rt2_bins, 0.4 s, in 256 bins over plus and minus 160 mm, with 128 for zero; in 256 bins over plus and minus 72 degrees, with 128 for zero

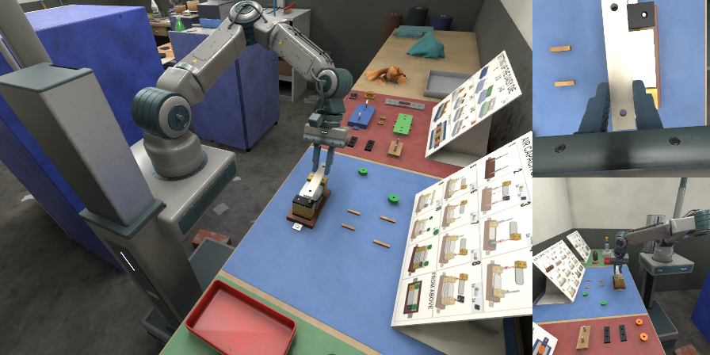R 190 -392 125, -33 -4 -94, 6 100 -6, 23. Base. Camera -372 -514 588, 67 35 -66, 42 -90 -5

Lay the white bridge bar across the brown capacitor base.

0 127 127 125 128 128 128 230 128 128 128
